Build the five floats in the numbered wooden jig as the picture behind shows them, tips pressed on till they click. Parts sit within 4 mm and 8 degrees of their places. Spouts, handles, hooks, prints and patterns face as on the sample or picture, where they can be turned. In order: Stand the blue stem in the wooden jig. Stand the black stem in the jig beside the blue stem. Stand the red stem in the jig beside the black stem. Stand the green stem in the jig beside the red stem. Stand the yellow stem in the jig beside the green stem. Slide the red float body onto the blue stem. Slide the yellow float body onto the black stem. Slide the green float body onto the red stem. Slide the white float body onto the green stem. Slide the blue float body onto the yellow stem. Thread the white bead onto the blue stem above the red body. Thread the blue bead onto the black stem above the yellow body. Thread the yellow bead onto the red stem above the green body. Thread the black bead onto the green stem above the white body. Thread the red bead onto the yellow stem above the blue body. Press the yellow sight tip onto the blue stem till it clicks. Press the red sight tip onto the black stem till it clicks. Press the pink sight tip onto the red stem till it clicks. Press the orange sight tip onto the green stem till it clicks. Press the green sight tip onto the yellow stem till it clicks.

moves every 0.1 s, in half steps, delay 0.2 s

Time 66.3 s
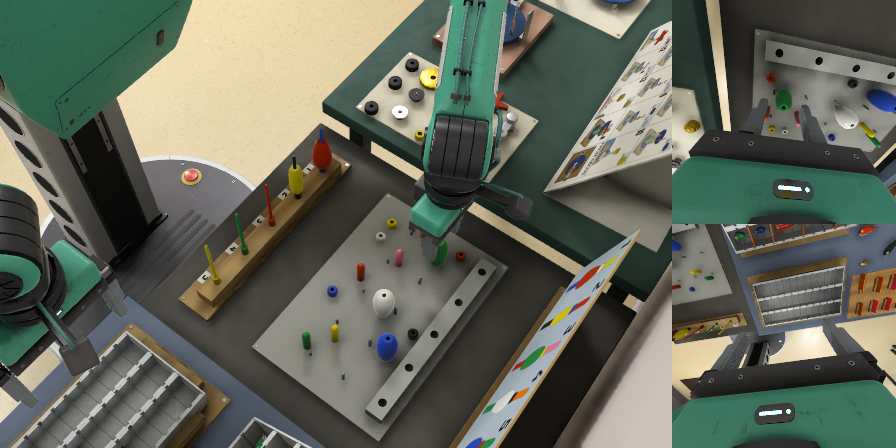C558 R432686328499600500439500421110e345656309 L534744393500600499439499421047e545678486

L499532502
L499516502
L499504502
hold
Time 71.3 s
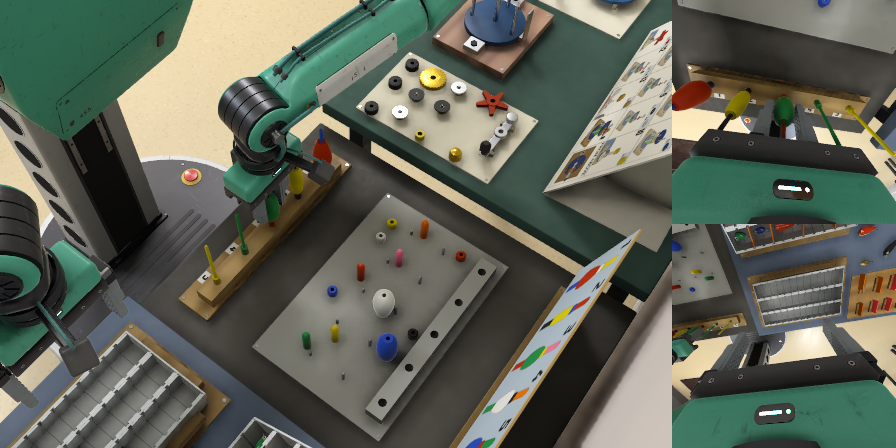C558 R432686328499600500439500421110e345657309 L473744407500600501440500420041e541677469

hold
hold
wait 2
L499482502
L501460502
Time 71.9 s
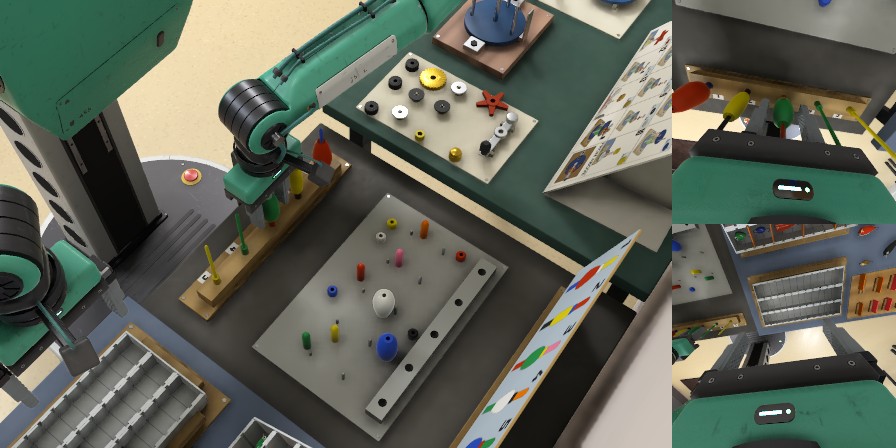C558 R432686328499600500439500421110e345657309 L473744407500600501440500420043e541678469

L501434502
L499420504
L501424502
L505440497
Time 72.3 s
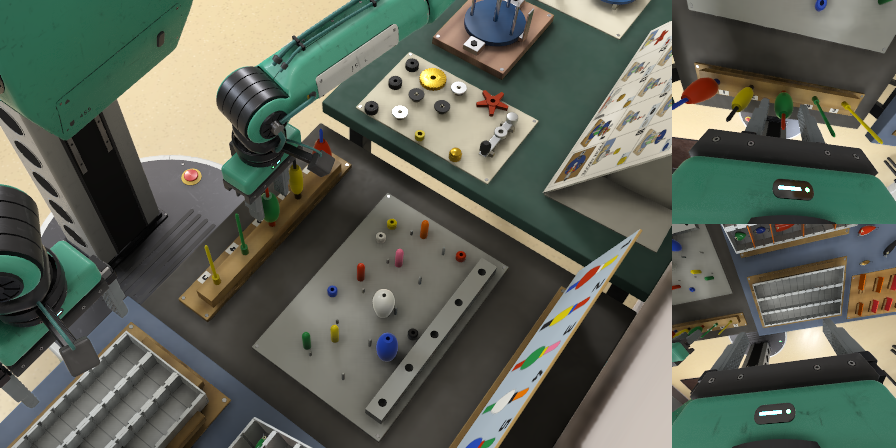C558 R432686328499600501439500421110e345657309 L473736407500600501440500420043e541674470

L521464483
L541488466500500500506e499490502
L559512453
L573526442
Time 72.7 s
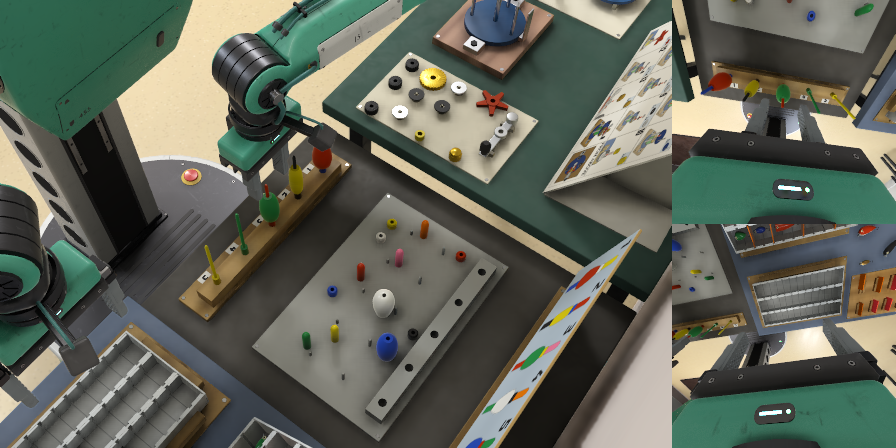C558 R432686328499600500439500421110e345657309 L475723405500600500439500420043e541667470

L578534437
L579538435
L578540437e495522482
L578540437e492516477
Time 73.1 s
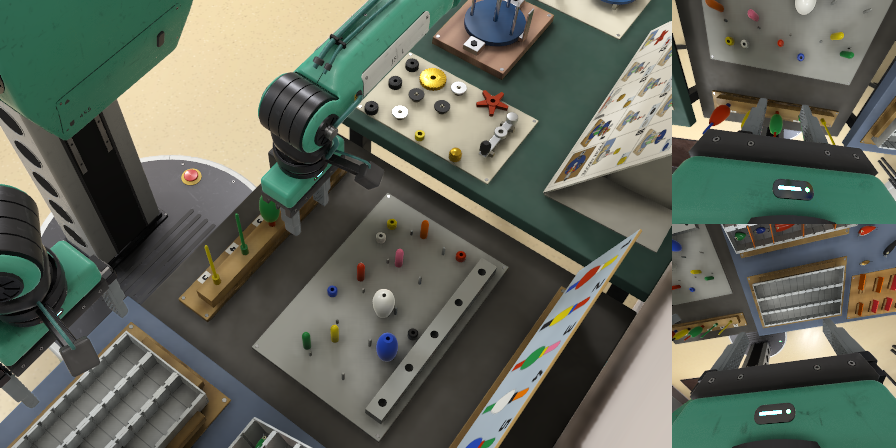C558 R432686328499600500439500421110e345657309 L489728393499600501440500420049e541669470

L573536440
L563532447
L549524460
L532514476
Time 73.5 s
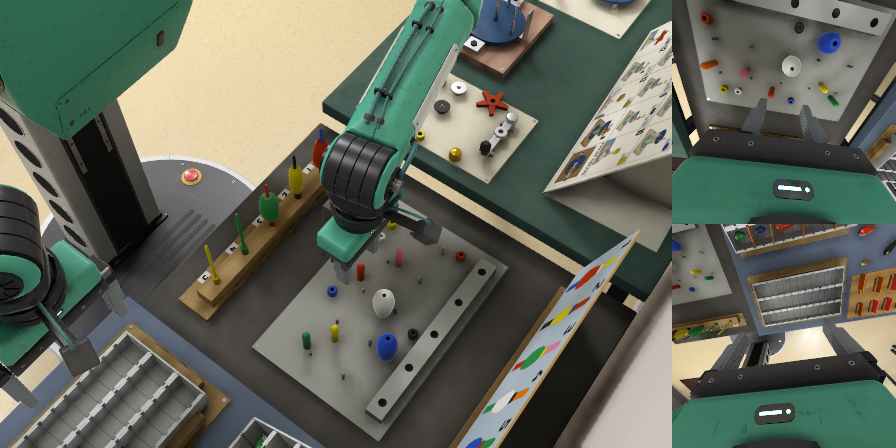C558 R432686328499600500439500421110e345657309 L506737379499600501440500420049e539674466

L513506489
hold
hold
L499498502
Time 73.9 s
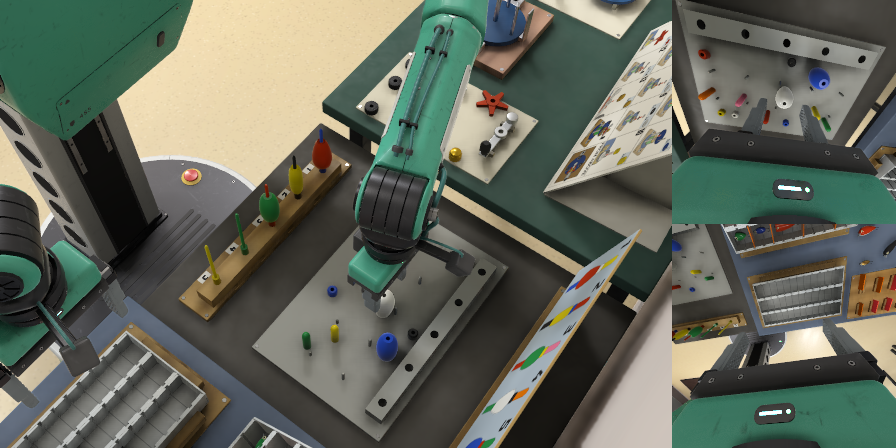C558 R432686328499600500439500421110e345657309 L514740373499600501440500420049e538676462

L499500502
L499508502
L499520504
L499532502498500499500
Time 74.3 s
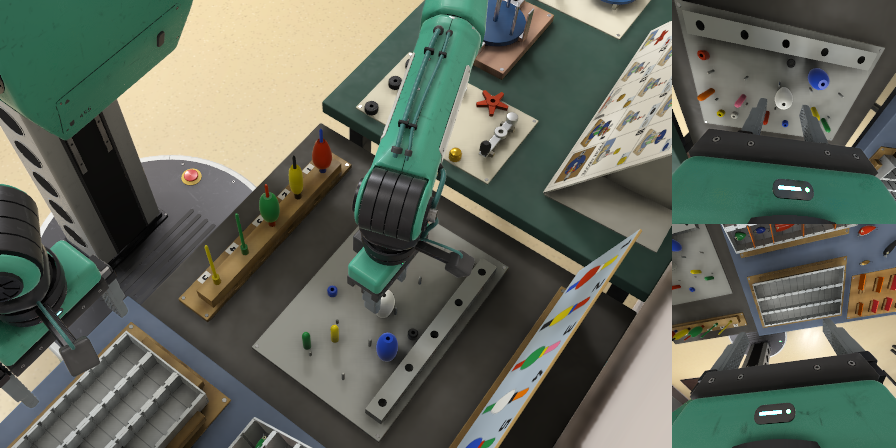C558 R432686328499600500439500421110e345657309 L514741372500600500440500420049e538676462

L499536502
L499534504
L499524502
L499512502
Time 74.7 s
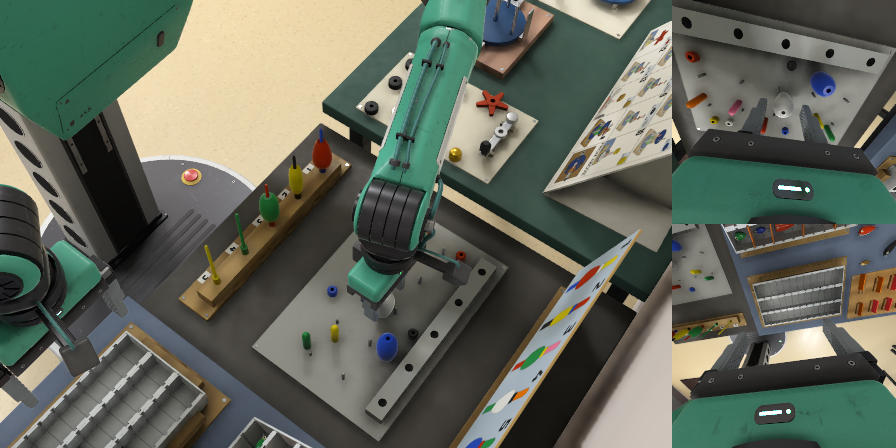C558 R432686328499600501439500421110e345657309 L513748372500600500440500420049e538680462

hold
hold
L501498502500500500460
L501498502500500500460
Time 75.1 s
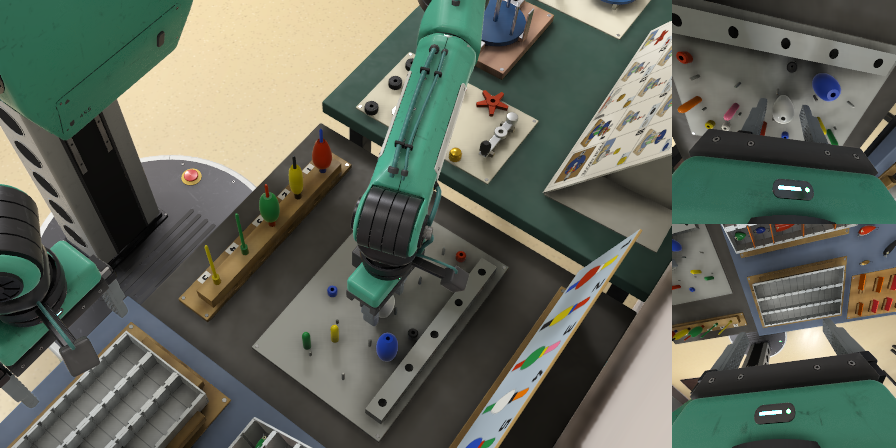C558 R432686328499600500439500421110e345657309 L513750372500600500440500420049e537682462

L499498502500500500460
L499498502500500500490
L499498502500500500490
L499498502500500500490
hold
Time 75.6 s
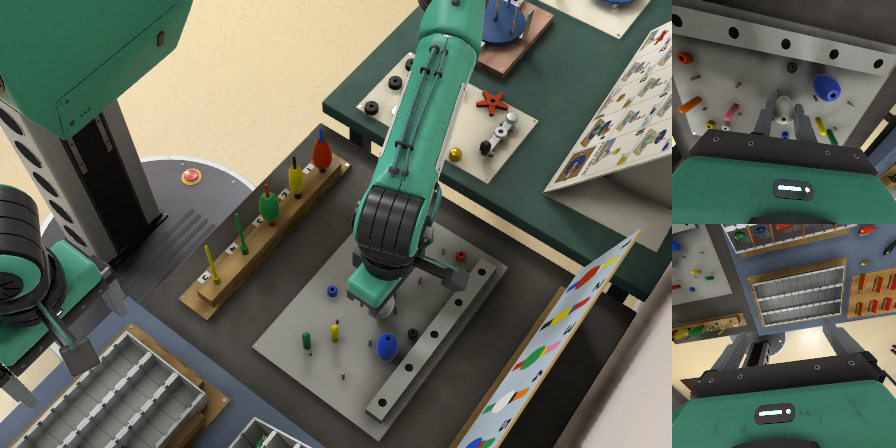C558 R432686328499600500439500421110e345657309 L514750372500600500440500420029e537682462

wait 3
L499484504e501486498
L494466507
L475450514
L454442522
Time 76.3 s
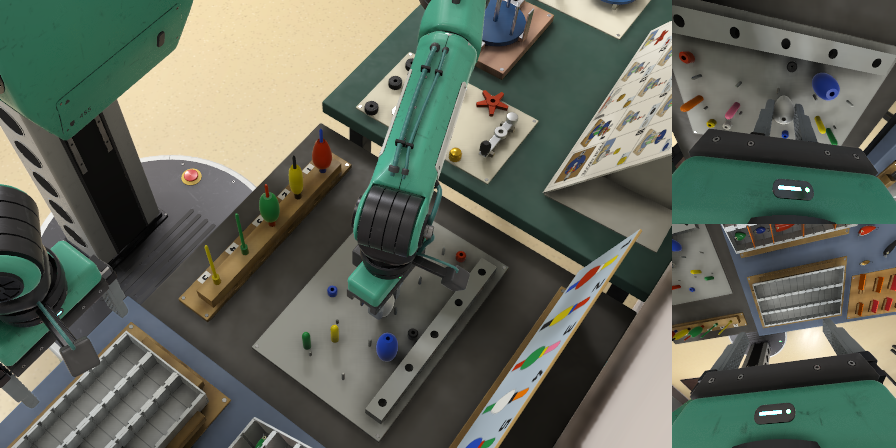C558 R432686328499600501439500421110e345657309 L513749372500600500440500420029e537681462

L437440530
L425440535
L421444537e497472497
L421446537e497466495
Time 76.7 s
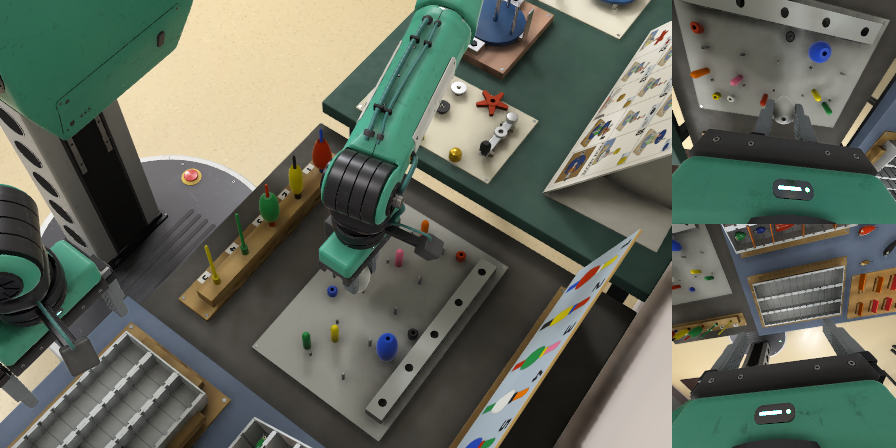C558 R432686328499600501439500421110e345657309 L503737377500600500440500420029e538675463

L418448539
L418448539
L418444539
L421448537
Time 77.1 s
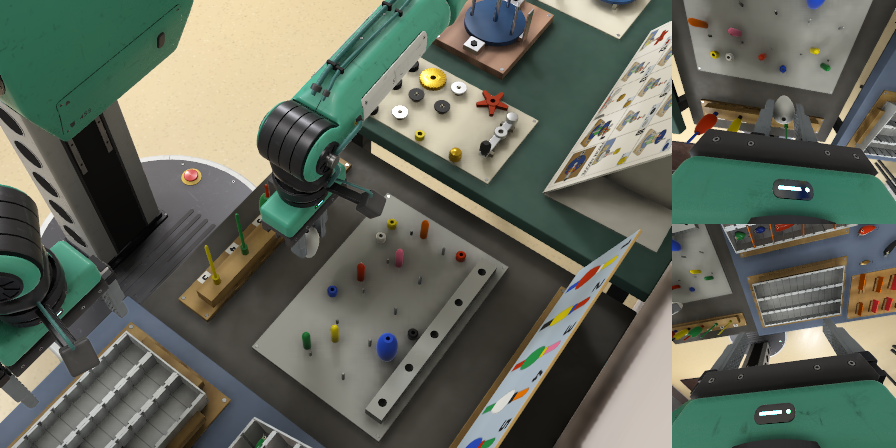C558 R432686328499600501439500421110e345657309 L486726385500600500440500420029e538669463

L425452535
L435460529
L454470522
L470480516
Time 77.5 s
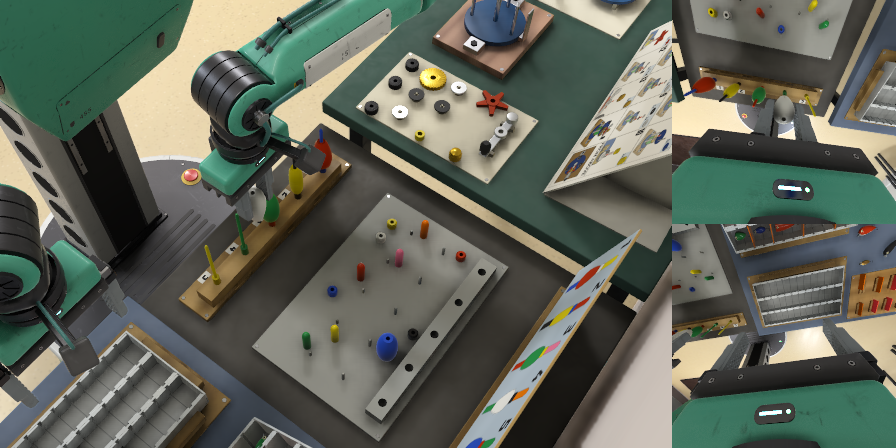C558 R432686328499600500439500421110e345657309 L469715393500600500440500420029e535662459

L487490511
L494496505
L499498502
hold
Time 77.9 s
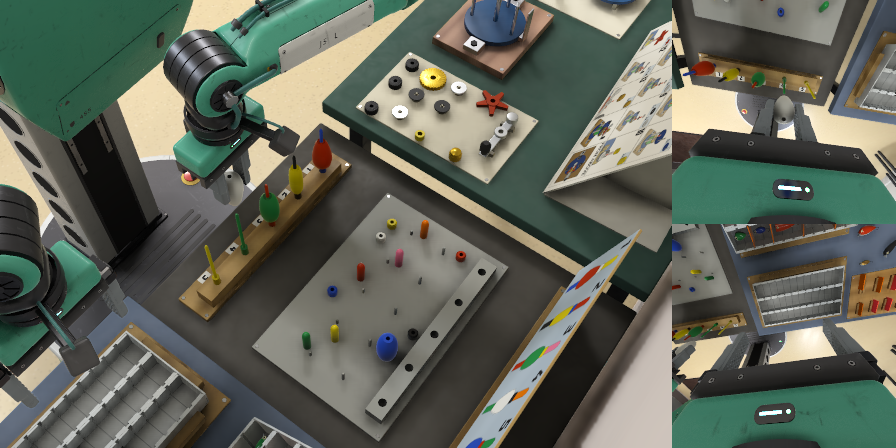C558 R432686328499600500439500421110e345657309 L464712395500600500439500420029e534660456

L499500502
L497510503
L497522503
L499528504e501508498
L499530504e502514499
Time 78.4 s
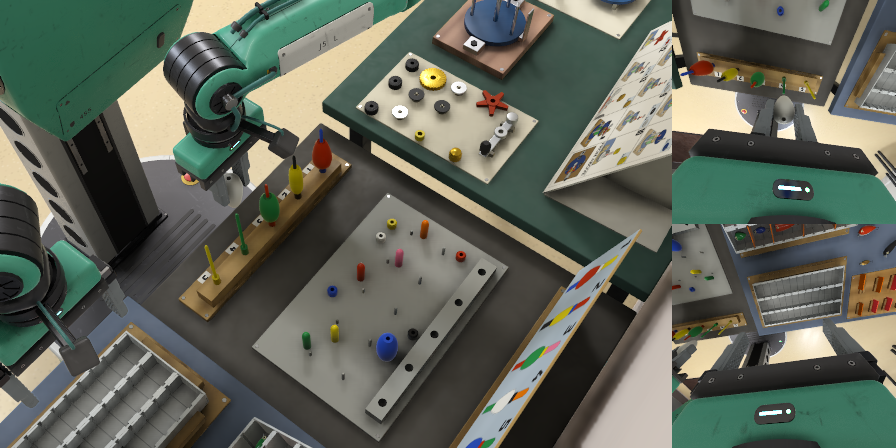C558 R432686328499600500439500421110e345657309 L463713395500600500439500420029e534660456

L499524504e501512498
L499520502e501516498
L499508502e499508498
hold
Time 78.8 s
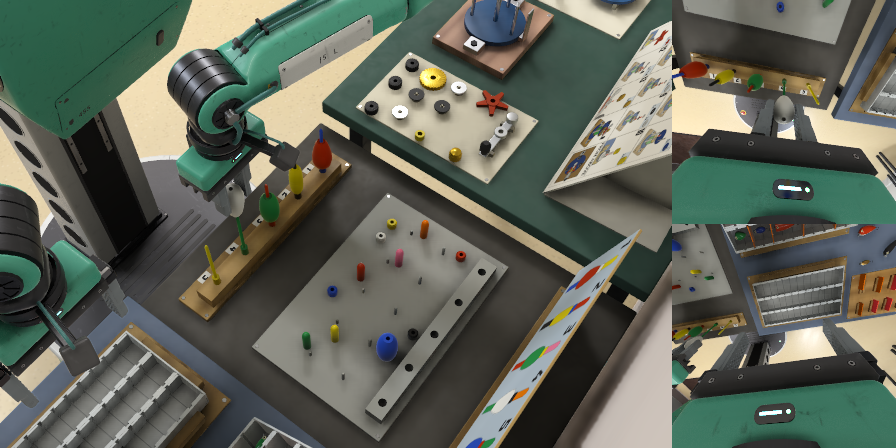C558 R432686328499600501439500421110e345656309 L463719395500600500440500420029e534662455

hold
hold
hold
L499512502
L499526502
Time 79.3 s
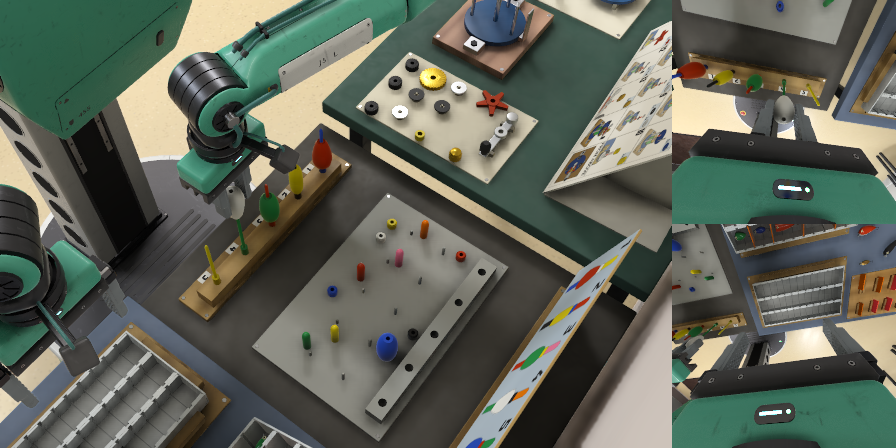C558 R432686328499600500439500421110e345656309 L463720395500600500440500420029e534663455

L501544502
L501558502
L499564504
L499562504
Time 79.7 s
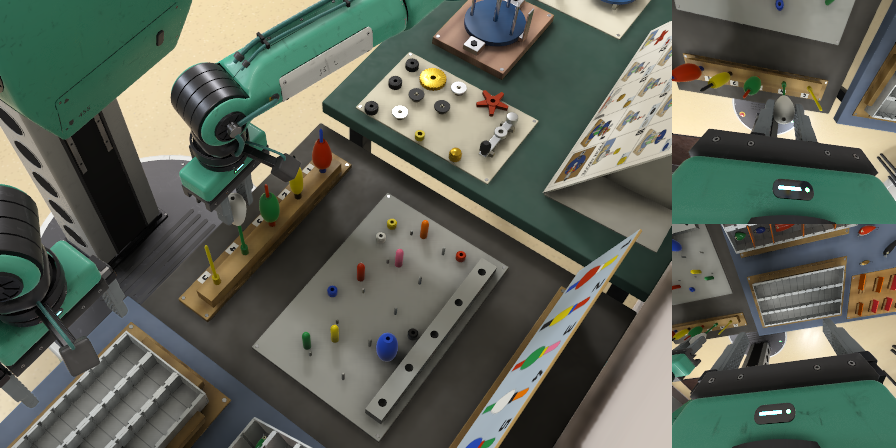C558 R432686328499600500439500421110e345656309 L463726395500600501440500420029e534667455

L499548502
L499534502498500499516
L499518502
L499506502
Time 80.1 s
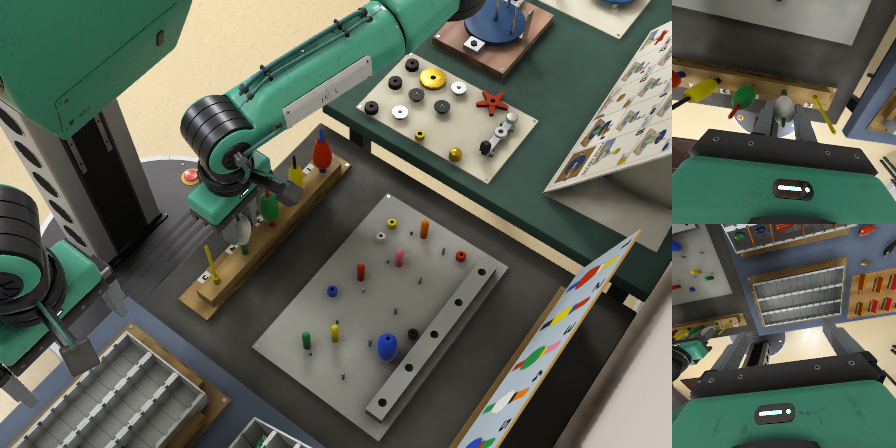C558 R432686328499600500439500421110e345656309 L463739395500600501440500420029e534675455

hold
hold
hold
L499482502
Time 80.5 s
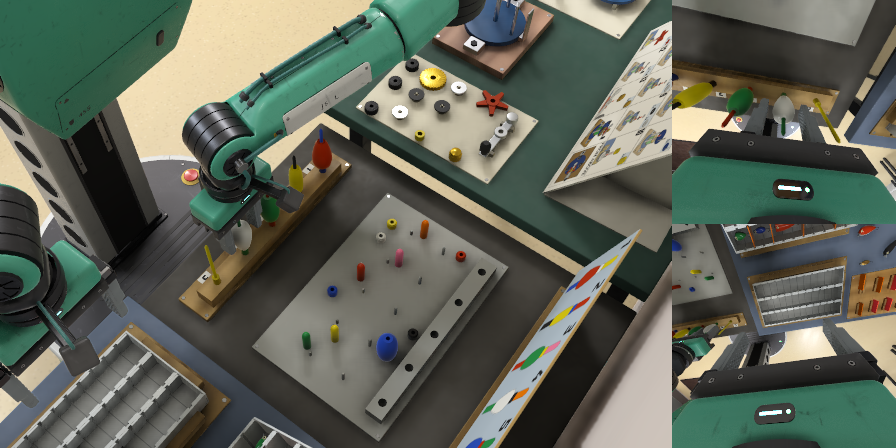C558 R432686328499600500439500421110e345656309 L463741395500600500440500420045e534676455

L499464504
Re502502499 L499442504e501462502
L501428502
L504432499
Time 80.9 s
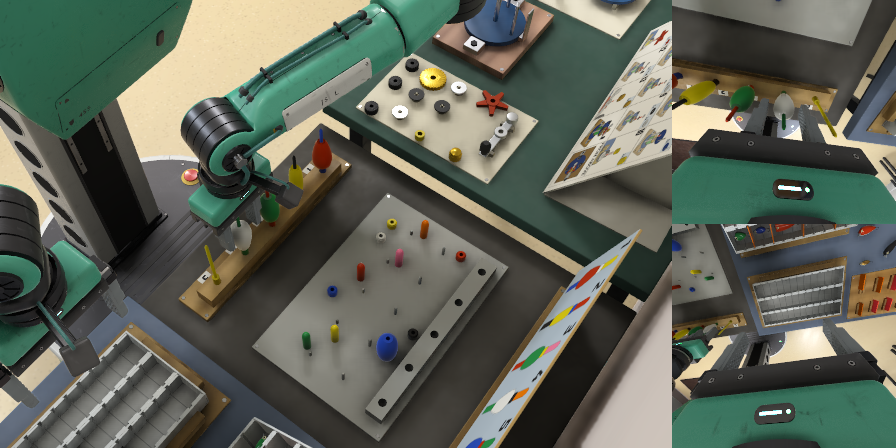C558 R432686328499600501439500421110e345656309 L463738395500600500440500420045e534674455

L507446496
L526470482
L547490468500500500503
L565510454
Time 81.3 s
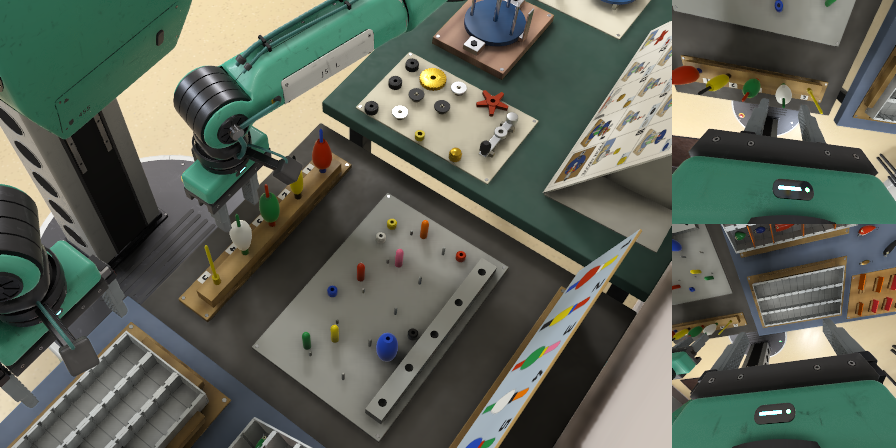C558 R432686328499600500439500421110e345656309 L464724395500600500439500420045e534666456

L576522445
L579528442
L581530442e497514495
Re502498501 L581532444
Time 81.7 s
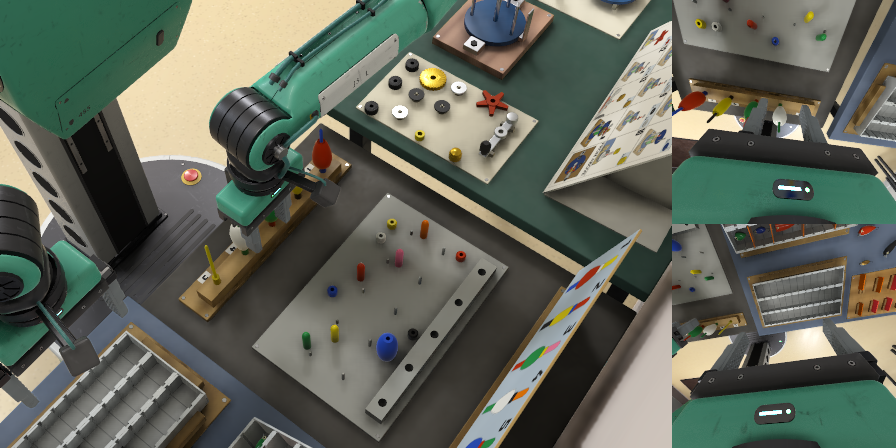C558 R432686328499600500439500421110e345656309 L477725385500600500439500420048e535668457

L581532442
L579530442
L579534444
L576528445
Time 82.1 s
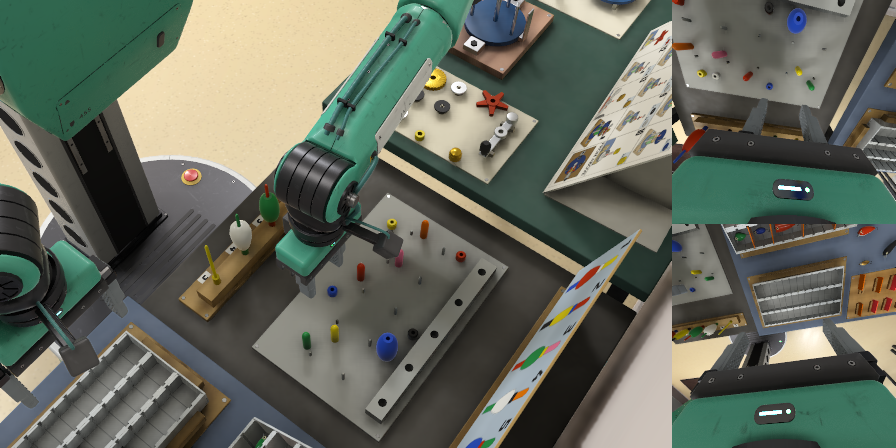C558 R432686328499600500439500421110e345656309 L494732372500600500439500420048e535671456

L566524452
L547516466
L529512479
L513504491
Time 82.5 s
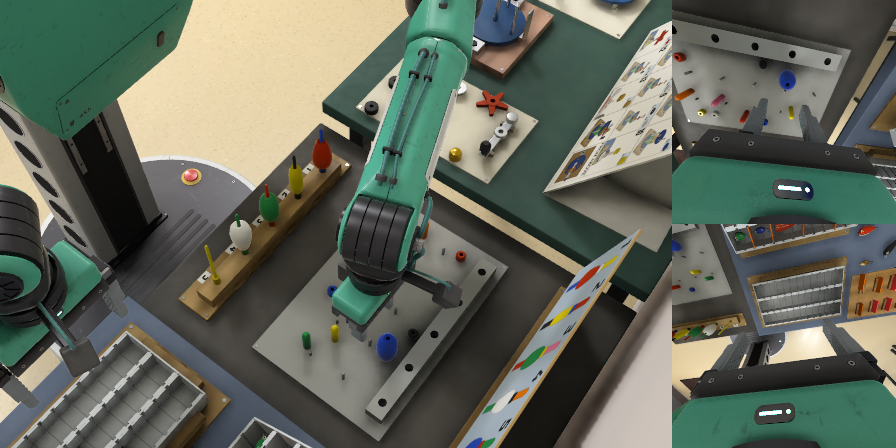C558 R432686328499600500439500421110e345656309 L510738360500600500439500420048e532676451

hold
L499498502
hold
L499500502
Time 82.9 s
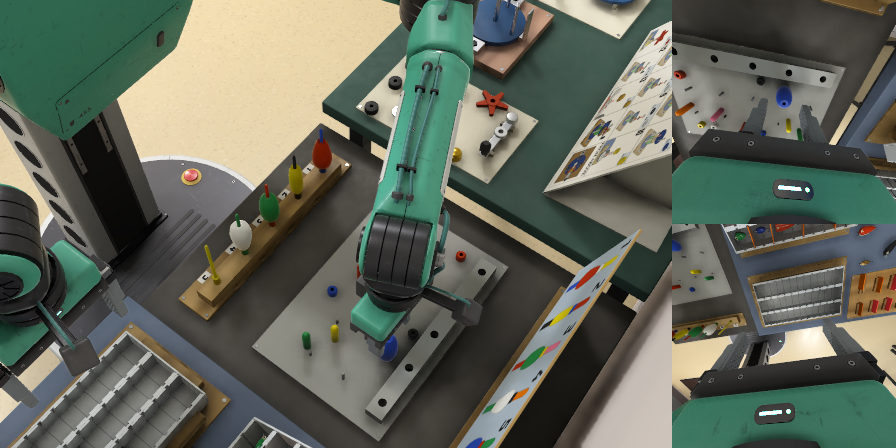C558 R432686328499600500439500421110e345656309 L514740357500600500439500420048e530677449

L499512502
L499526502
L499540502e494518492
L499548504
L499542504
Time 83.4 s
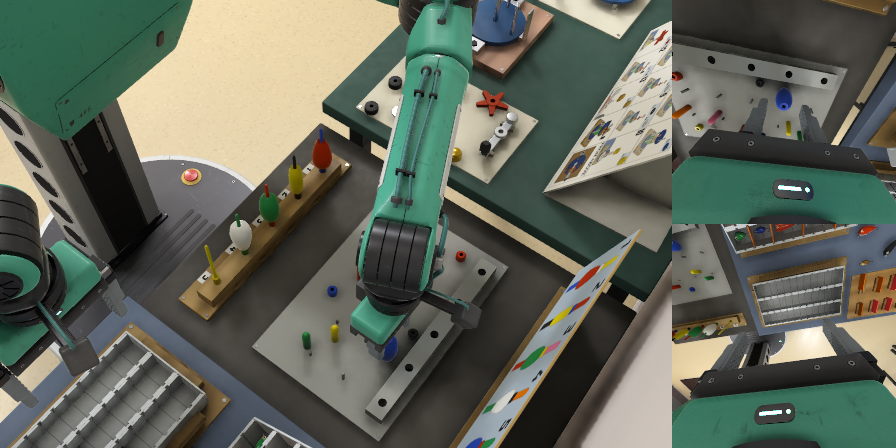C558 R432686328499600500439500421110e345656309 L514743356500600499439500420048e530679449

L499530502
L499516502
hold
hold
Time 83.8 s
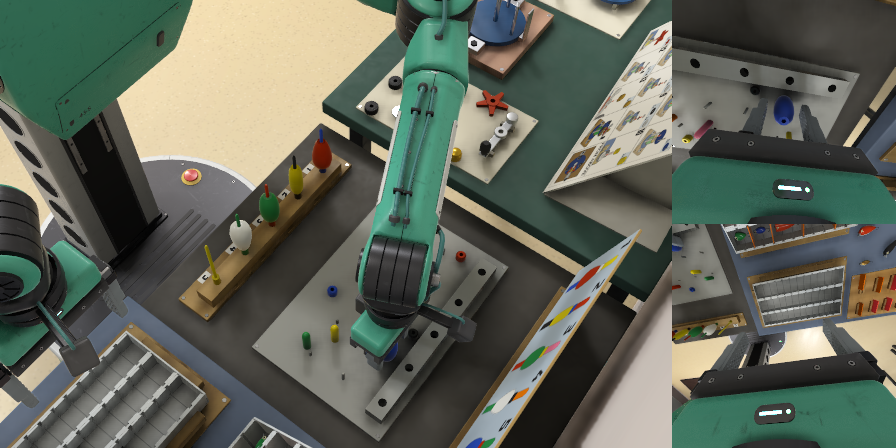C558 R432686328499600500439500421110e345656309 L514752356500600500439500420048e529683448

L499496502500500500460
L499498502500500500460
L499498502500500500464
hold
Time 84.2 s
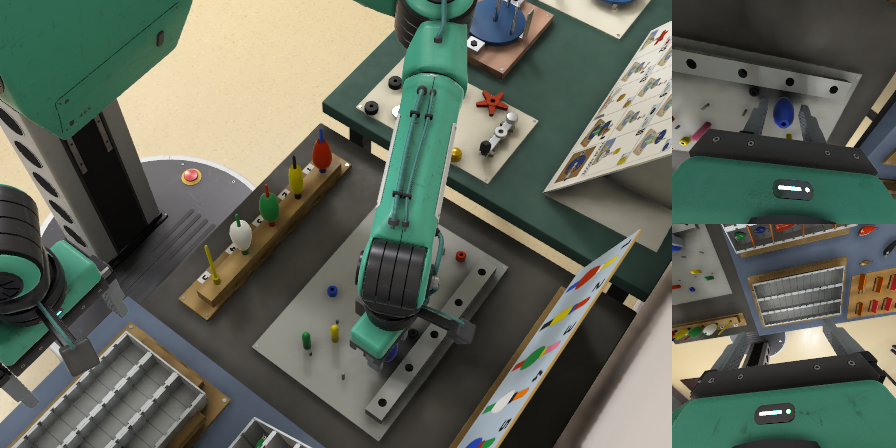C558 R432686328499600500439500421110e345656309 L514753356500600500439500420036e529684448

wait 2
L499484504
L496466505
L487442509
L473428515e507460506
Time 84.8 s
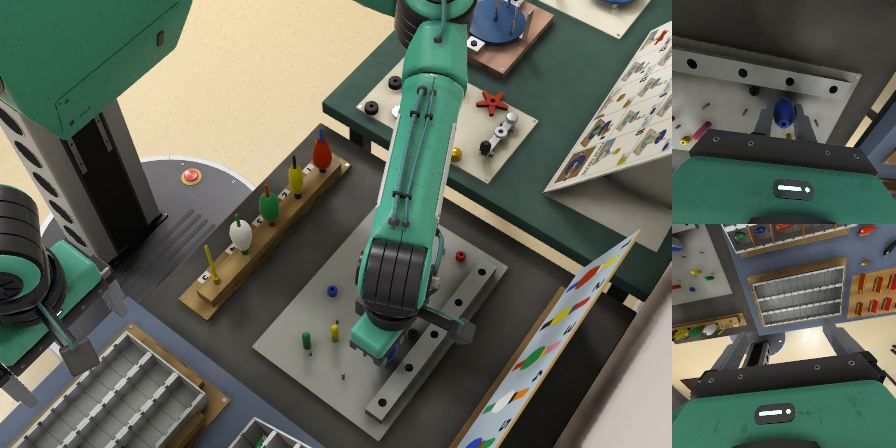C558 R432686328499600501439500421110e345656309 L514752357500600500439500420028e529683448

L452428524e507458506
L431434530e506464508
L419446535e503474505
L414454540e500478500
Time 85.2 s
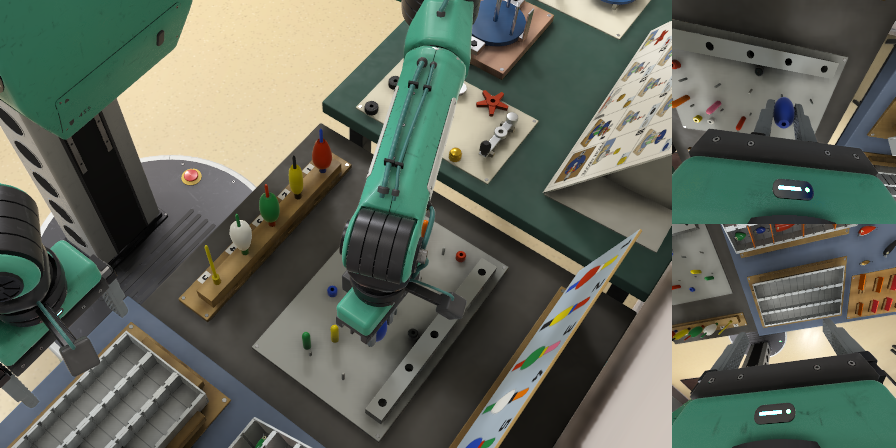C558 R432686328499600500439500421110e345656309 L508739359500600499439500420028e531675450

L411460541e497482495
Re504502499 L411462541e495482490
L409462540e493478490
L411464541
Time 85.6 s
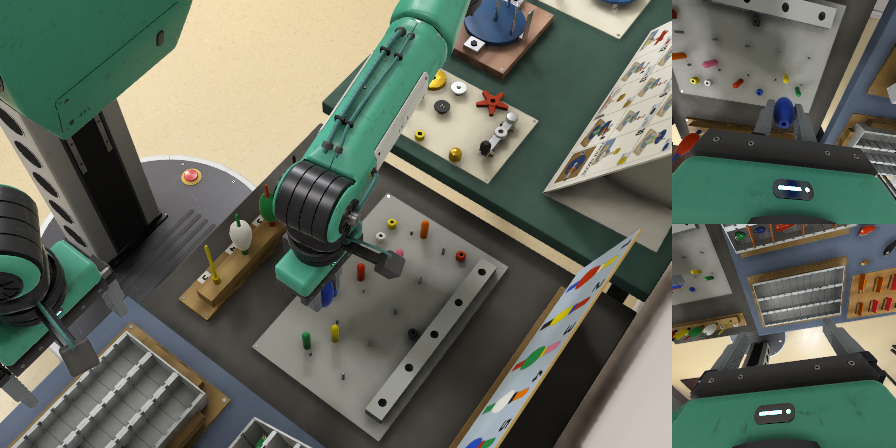C558 R432686328499600501439500421110e345655309 L491729367500600500439500420028e532670451

L409460540
L409464540
L419466537
L429470531
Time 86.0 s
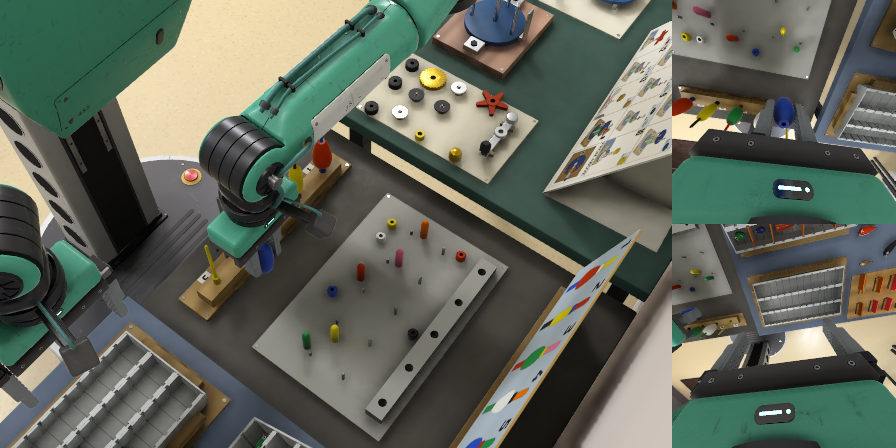C558 R432686328499600501439500421110e345656309 L471721375500600500439500420028e530665448

L450476523e484482483
L466484517
L485492510
L494496505
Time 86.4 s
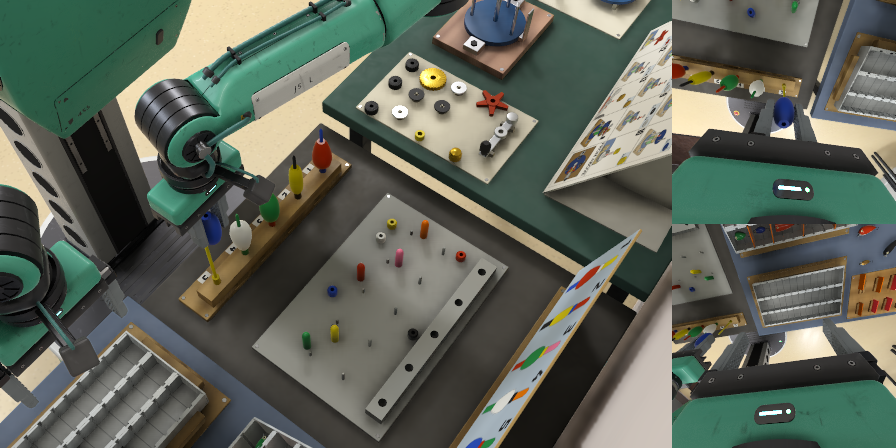C558 R432686328499600501439500421110e345656309 L456715382500600500439500420028e526661443

hold
hold
L499510504
L496522505
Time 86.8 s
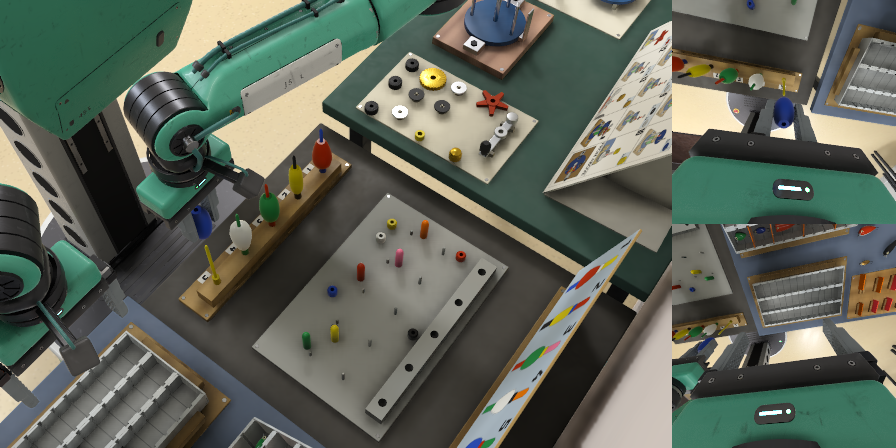C558 R432686328499600500439500421110e345656309 L454714383500600500439500420028e525660443

L497530503
L499530502
L499526504
L499518504
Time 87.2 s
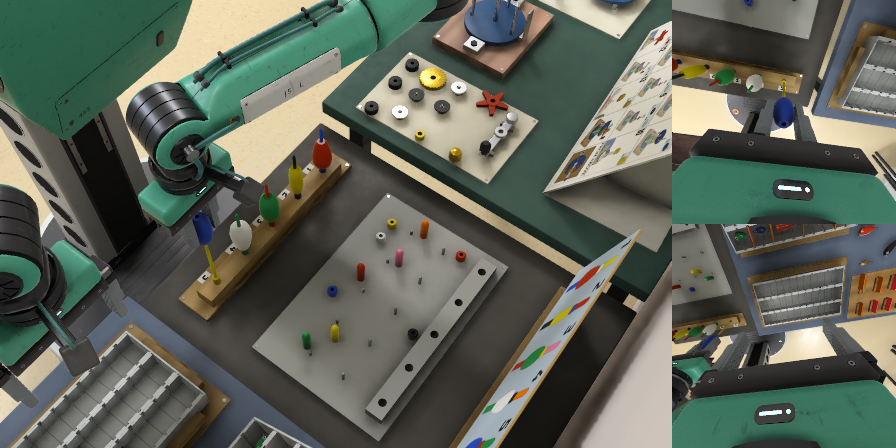C558 R432686328499600500439500421110e345656309 L454719383500600500439500420028e525662442

L501510502
hold
hold
hold
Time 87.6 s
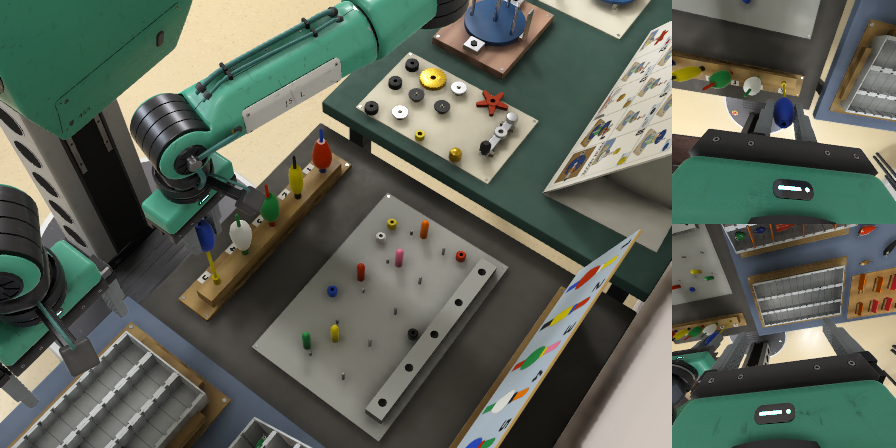C558 R432686328499600500439500421110e345656309 L454723383500600500439500420028e525665442

L499510502
L499526502
L499544504
L499556504
